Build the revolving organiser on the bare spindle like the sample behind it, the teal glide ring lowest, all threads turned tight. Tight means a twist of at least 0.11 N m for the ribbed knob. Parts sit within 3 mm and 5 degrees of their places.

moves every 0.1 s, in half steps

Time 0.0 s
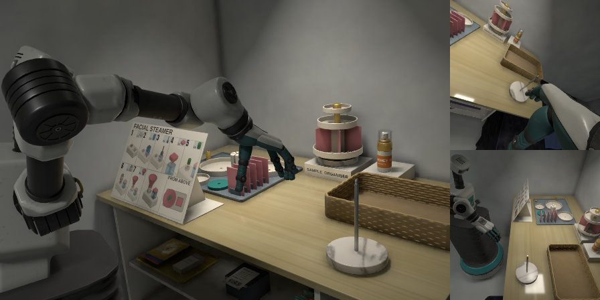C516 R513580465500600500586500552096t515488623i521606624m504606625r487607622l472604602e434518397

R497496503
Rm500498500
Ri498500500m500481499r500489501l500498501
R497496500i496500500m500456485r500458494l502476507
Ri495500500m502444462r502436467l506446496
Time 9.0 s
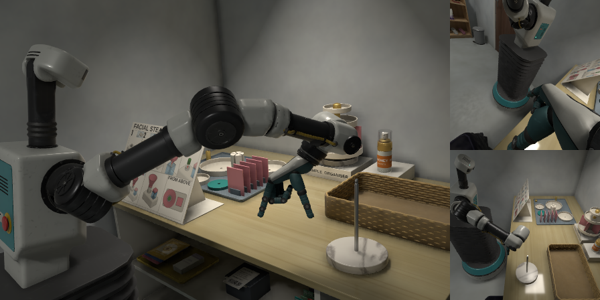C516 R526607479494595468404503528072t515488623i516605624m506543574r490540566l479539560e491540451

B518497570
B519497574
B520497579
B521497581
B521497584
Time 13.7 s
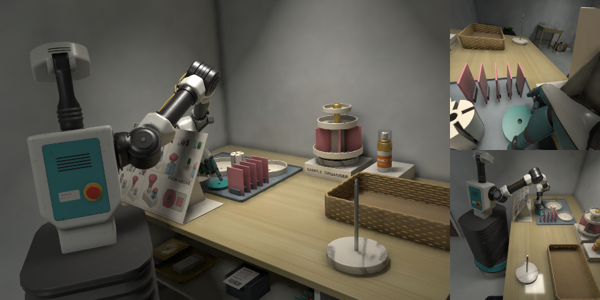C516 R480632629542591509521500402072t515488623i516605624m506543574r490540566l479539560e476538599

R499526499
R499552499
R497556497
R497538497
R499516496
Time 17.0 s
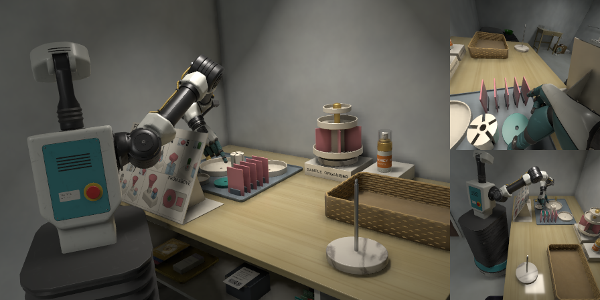C516 R485617634541591508520499402072t515488623i516605624m506543574r490540566l479539560e479534593

hold
hold
hold
R499526499
R499558499
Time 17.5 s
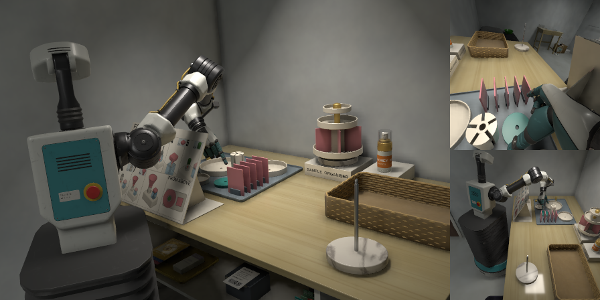C516 R485621634541591508520499402072t515488623i516605624m506543574r490540566l479539560e479534594

R500576497
R500576497
R502574496
R500568497
R500554497
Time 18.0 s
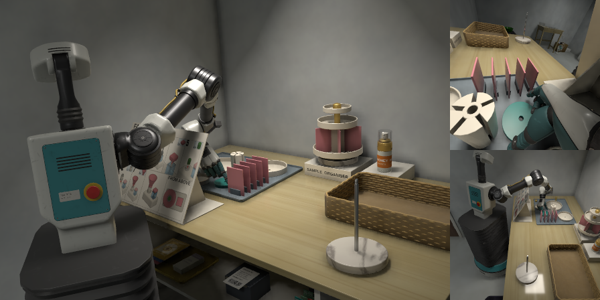C516 R486639634542591508520499402072t515488623i516605624m506543574r490540566l479539560e476543602

R499534499
R497514497
hold
hold
hold
Rt500505501i500495501
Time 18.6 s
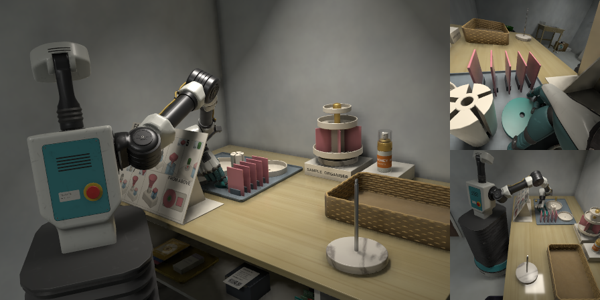C516 R486643633541591508520499402072t515488623i516605624m506543574r490540566l479539560e475545604

Rt500512501i500489501
Rt500512501i500487501
Rt500505501i500495501
R500498497t500513502i500488502m500500498r500501498l500500498
Rt500525502i501476502m500500497r500500497l501500497
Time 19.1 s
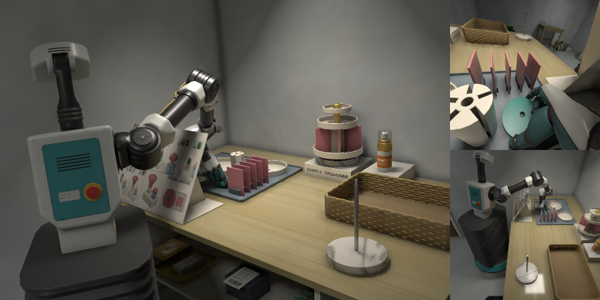C516 R486643634541591508520500402058t516496625i515595626m506543573r490540565l478539559e475545604

Rt500532500i501469499m500500497r500500497
Rt500532500i501470499m500500497r500500497l501501497
Rm500500497r500500497
Rm500500497r500500497l501500498
Rm500500497r500500497l500500498
hold
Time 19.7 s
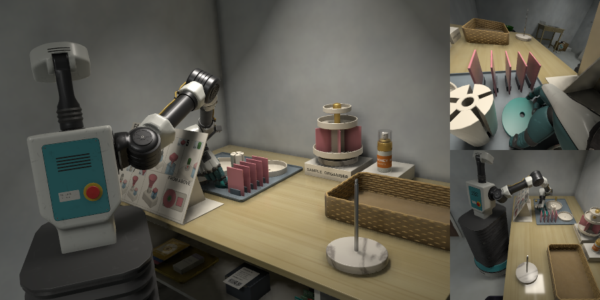C516 R486643634541591508520500402057t515497625i515593626m506544567r490540560l479540554e475545604

R500482497m501500497r500501497l500500498
R500452497
R499418499m500500497r500501498l500501498
R497396497
R499386496500498500500
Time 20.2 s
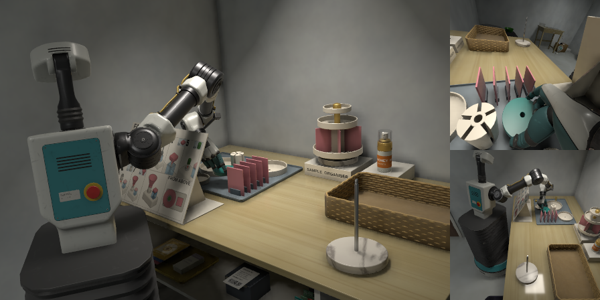C516 R486627634541591508521500402057t515497625i515594626m506544564r490541557l478541552e478539598

R503388494500496500500t502532500m500501499r500501499l500501499
R517392492500488500500
R536404485500474500500
R549412479499462499500r499501499
R550416474499458499500
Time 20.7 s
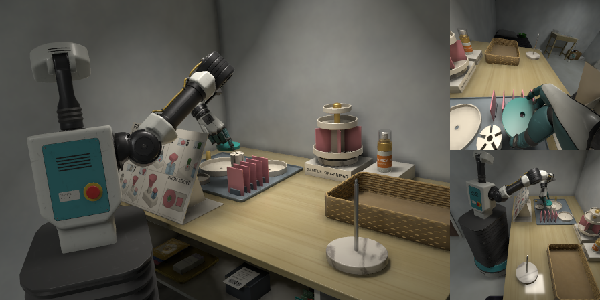C516 R493604631538591516539500408057t515497625i515594626m506545563r490542556l478541551e487531582

R537434478497466497500
R520462486
R504488496500494497500
hold
hold
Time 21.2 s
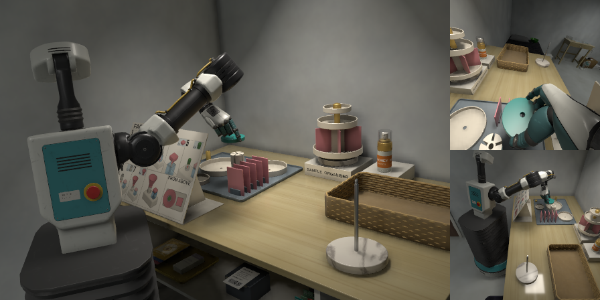C516 R497598629537591520550499413057t515497625i515594626m506545563r490542556l478541551e494532574

R499494496
R500482494e503490497
R500466494e499468496
R499448496e493446496
R497440494e490438496
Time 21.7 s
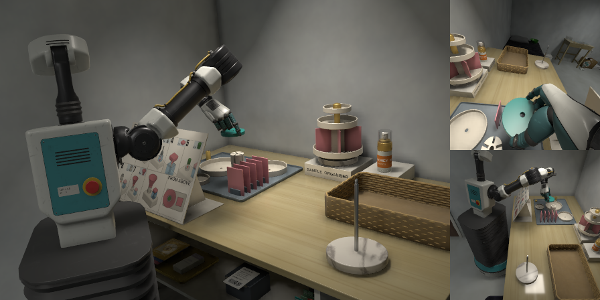C516 R497590629537591521550499413057t515497625i515594626m506545563r490542556l478541551e493527573

R497442497e490440498
R497448500e490444501
R499462501e491450505
R497478500e494464508
R497492500
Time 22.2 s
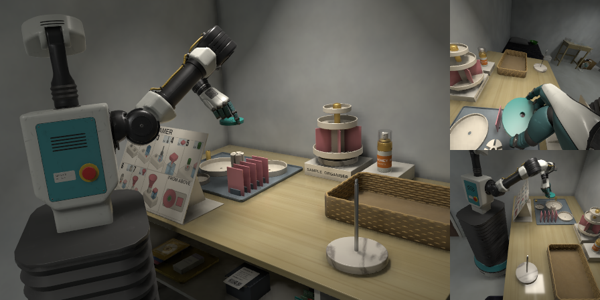C516 R497581629537591520550499413057t515497625i515594626m506545563r490542556l478541551e490513574

hold
hold
hold
hold
B500500499
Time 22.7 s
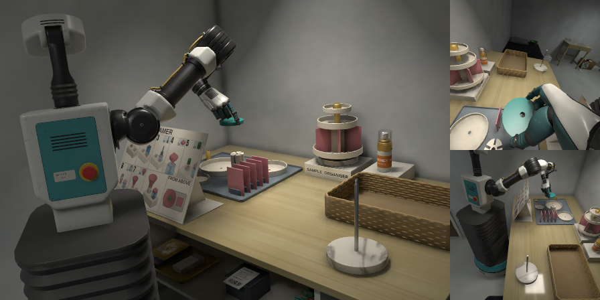C516 R497582629537591520550499413057t515497625i515594626m506545563r490542556l478541551e490512574

B497498492
B493495481
B488492468
B484489457
B480487447
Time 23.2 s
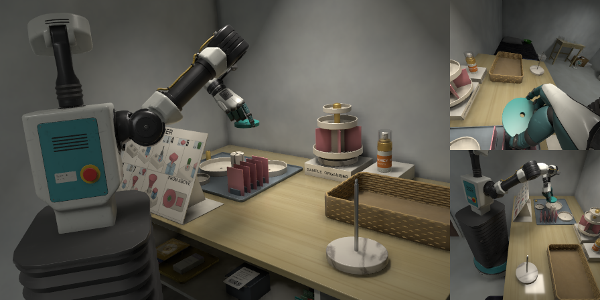C516 R513582614539591516540499409057t515497625i515594626m506545563r490542556l478541551e499513561

B476485438
B473484430
B472483426
B471482422
B470482420
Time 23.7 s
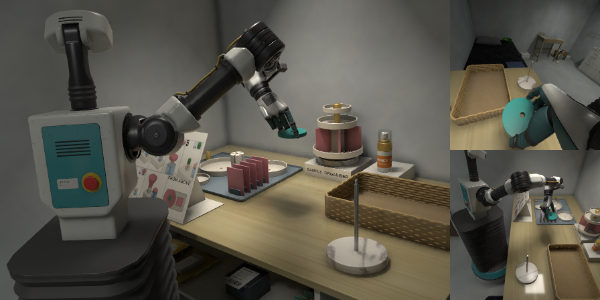C516 R544582571541591507518499402057t515497625i515594626m506545563r490542556l478541551e519512521

B470482421
B471482424
B473483428
B475485434
B478487442
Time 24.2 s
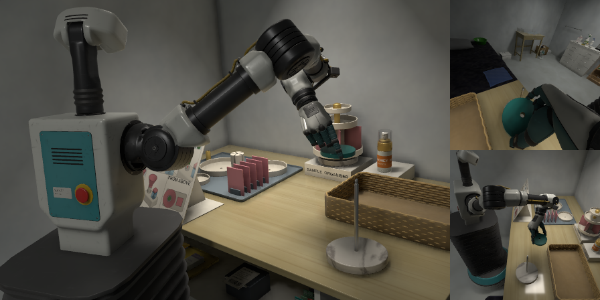C516 R567582511542591494488499401057t515497625i515594626m506545563r490542556l478541551e528512475

B482488452
B486491463
R499498501499500501500 B491494474
B495497486
hold
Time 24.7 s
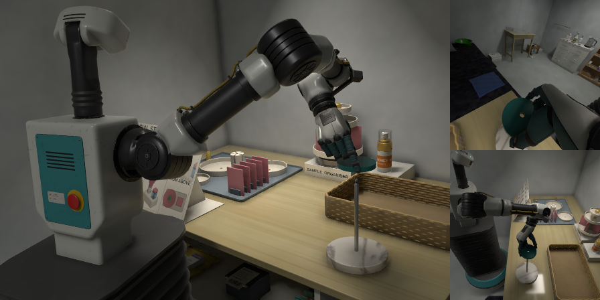C516 R570582488540591490478499402057t515497625i515594626m506545563r490542556l478541551e528512453

R498496504
hold
Rt503532500r500501500
hold
hold
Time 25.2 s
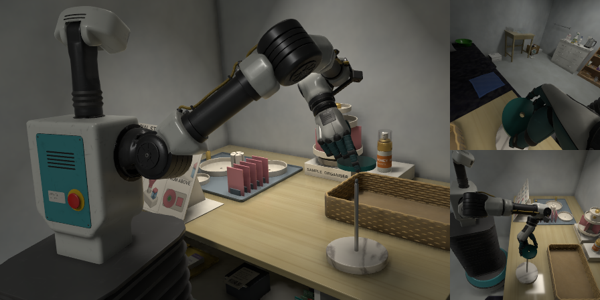C516 R570582489540591490478499402057t516497625i515594626m506545563r490543556l478541551e528512453

hold
hold
R494514494
R495532489501502499500
R496540487
R497532491501502499500
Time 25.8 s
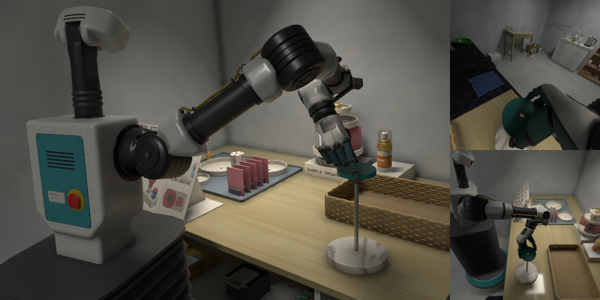C516 R570587487540591490477499403057t516497625i515594626m506545563r490543556l478541551e530516451

R496524496
R493518498
R494516500
R497516500
R499516499
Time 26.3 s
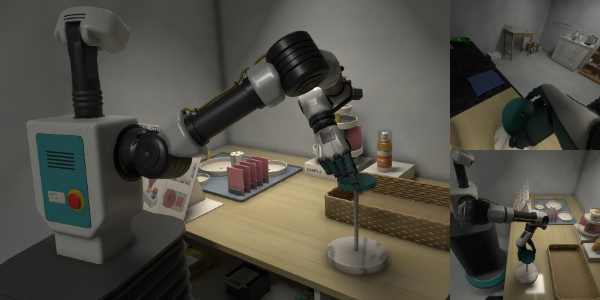C516 R569593487541591490477499403057t516497625i515594626m506545563r490543556l478541551e531518452

R499516499t501532500
hold
R496502498
hold
hold
hold
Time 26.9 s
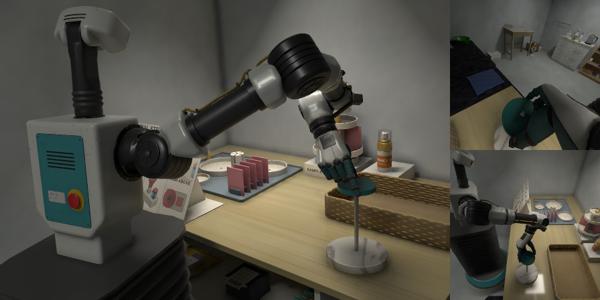C516 R570596487541591490477499403057t516497625i515593626m506545563r490543556l478541551e532519452

R497526500
R497558500
R497578500t500532500
R499578499
R499576499
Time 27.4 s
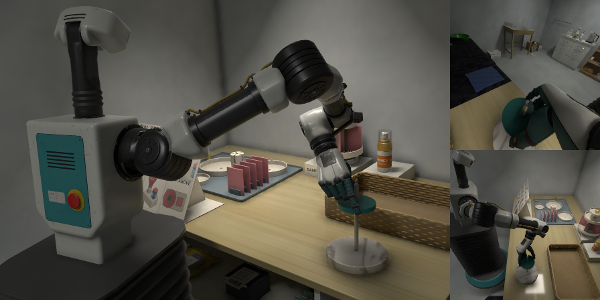C516 R570609487541591490477499403057t515497625i515594626m506545563r490543556l478541551e535523457

R497576500
R496578498
R496578498
R497574500
R497570500
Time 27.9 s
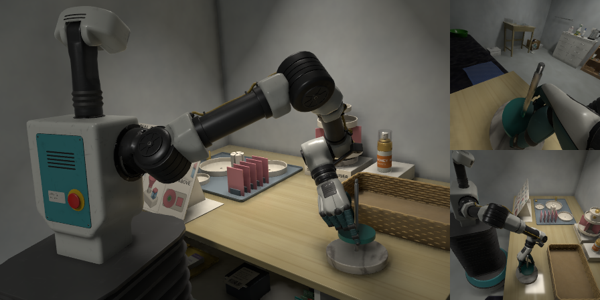C516 R570627487541591489477499403057t515497625i515594626m506545563r490543556l478541551e537529469

R497554500
R499534499
R496514498
R496502498
hold
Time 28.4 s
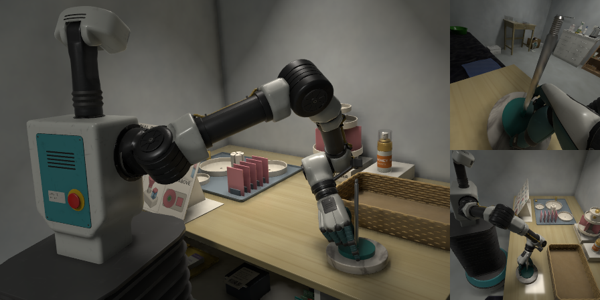C516 R570638487541591490477500403057t515497625i515594626m506545563r490543556l478541551e538533475

hold
Rt500516501i501485501
Rt501500500i500499500
Rt500498500i500502500
Rt500496500i500504500
Rt500493499i500509499m500499503r500499502l500499501
Rt500493498i500509498m500500506r500500504l501498505
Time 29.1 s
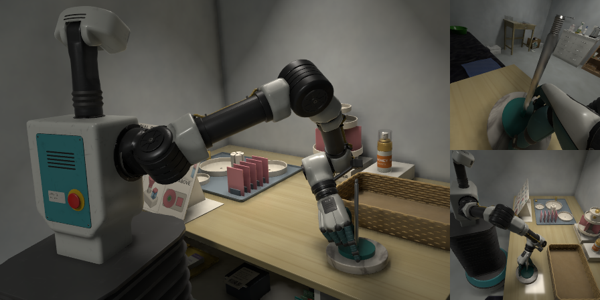C516 R570638487541591490477499403068t515490624i515601625m506544564r490543557l478541551e538533475

Rt500496499m500498507r500499505l500499504
Rm500500506r500497505l501498504
Rm500500505r500497504l501499504
Rm500501504r500498503l501500504
Rr500500502
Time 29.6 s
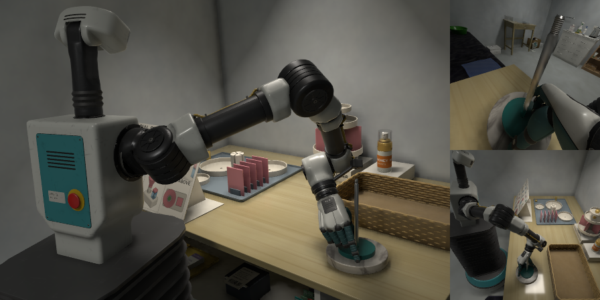C516 R570638487541591490477499403072t515488623i515606624m506544573r490540564l479539558e538533475

Rr500500502l500500502
hold
R497494500
R497490500r500501501
R499486499
R496470498
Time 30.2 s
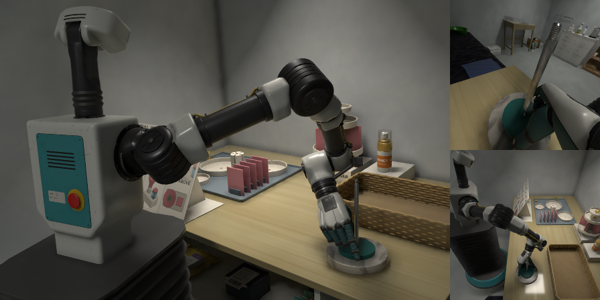C516 R570636487541591490477499403072t515488623i515606624m506544574r490540566l479539560e538533474

R492448500
R479424504
R463410508
R453402509
R456398509
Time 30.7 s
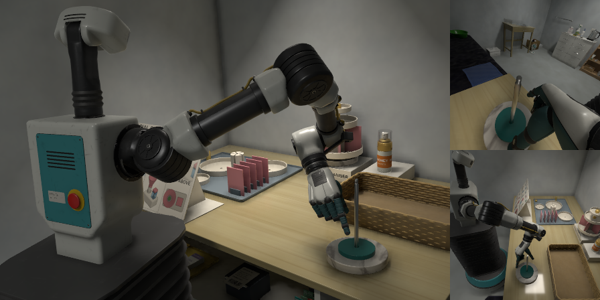C516 R564620488541591490477500403072t515488623i515606624m506544574r490540566l479539560e535525464

R467394506
R482390504
R493388501
R497386500
R497406500
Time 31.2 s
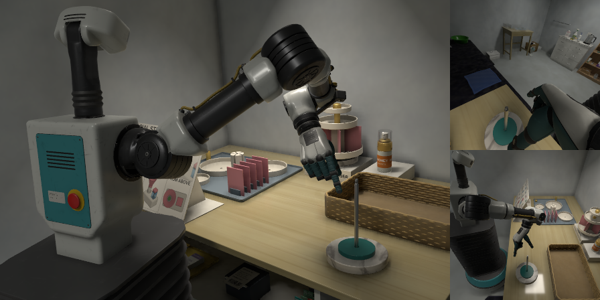C516 R560591489541591490477500403072t515488623i515606624m506544574r490540566l479539560e529515454

R497448500
hold
hold
hold
hold
R496496498i501500500m500500504r500499501
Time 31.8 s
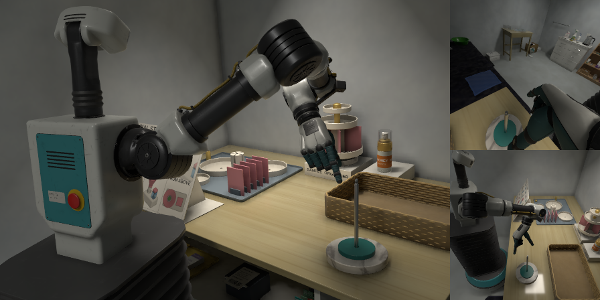C516 R560587489541591490477499403072t515488623i515606624m506544574r490540566l479539560e528513453

Ri503500500m499503521r500498512l501499504
Ri505500501m498524543r499508537l501501526
Ri505500500m498548544r495544553l497524546
Rm499558529r498566541l492559539
Rr499551519l492562517
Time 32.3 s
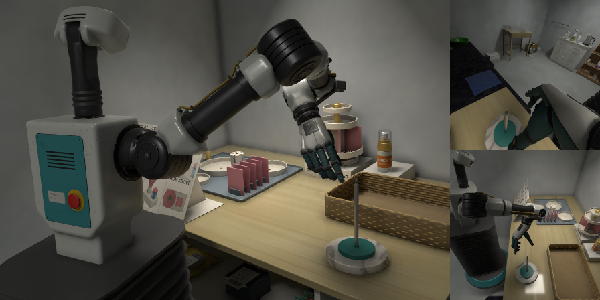C516 R560587489541591490477499403092t515488623i520603625m504586625r487576621l476561606e528513452

Rm500520501r501530501l497539498
Rr500511498l500516494
R500494503t500505501i500498500m500495499r500497499l501486504
R511488517510506504500t500511502i500491500m500489500r500490499l500480505
R525480535520512512500t500515501m500489500r500489500l500495502
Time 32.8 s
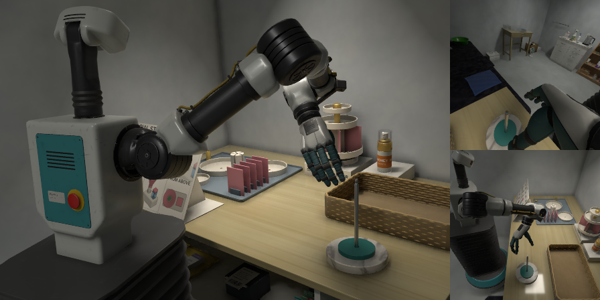C516 R561587490540591491476501403091t515493624i520597627m504600625r488599622l472588609e528512453

R536482543526516516500t500513500m500488500r500489500l500495501
R540490542525516518500t500510500i501493499m500489500r500488500l500487500
R544500538526516516500t500511500i501490500m500488500r500489500l500485501
R546508534526516516500t500511500i500490500m500488500r500488500l500489500
R545514529526516516500t500510500i500489500m500488500r500488500l500495500
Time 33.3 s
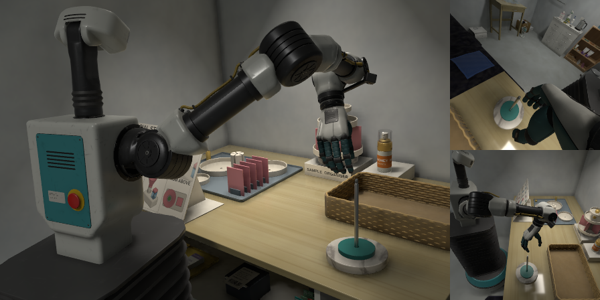C516 R569586500527596505463515408059t515510625i521584626m504584626r488583622l472574609e529514458

R545516527526516516500t500509500i500489500m500488500r500488500l500495500
R545516524527516513500t500510500i500488500m500488500r500488500l500495500
R542516521527514513500t500510500i500488500m500494500r500494500
R525510512518510508500t500506500i500493500m500494500r500495500
Rt500505500i500495500
